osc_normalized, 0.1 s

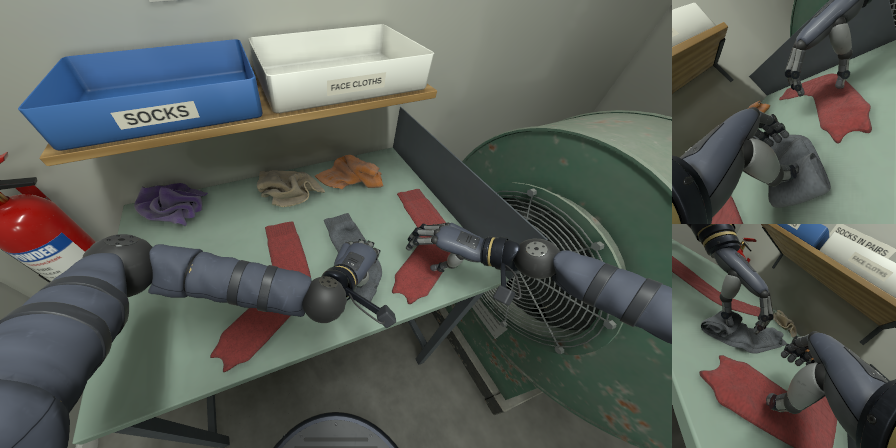R 503 -210 858, 26 39 -88, 50 73 47, 62, tips 15 8 124, 21 85 125, 4 85 125, -12 86 122, -28 88 109. L 475 -73 842, 33 -17 -93, -82 43 -38, 43, tips 15 -18 125, 21 -76 125, 4 -76 125, -13 -76 122, -27 -77 109. Base. Head 0 49. Camera 128 0 1401, 66 0 -75, 0 -100 0

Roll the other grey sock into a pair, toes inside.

[0.000, 0.000, 0.000, 0.000, 0.000, 0.000, -0.29, 0.000, 0.000, 0.000, 0.000, 0.000, 0.000, 0.000, 0.000, 0.000, 0.000, 0.000, 0.000, 0.000, 0.000, 0.000, 0.003, 0.006, 0.035, 0.014, 0.042, 0.000, 0.11, 0.000, 0.000, 0.000, 0.000, 0.000, 0.000, 0.000, 0.000, 0.000, 0.000, 0.000, 0.000, 0.000, 0.000, 0.000, 0.000, 0.000, 0.000, 0.000, 0.000]
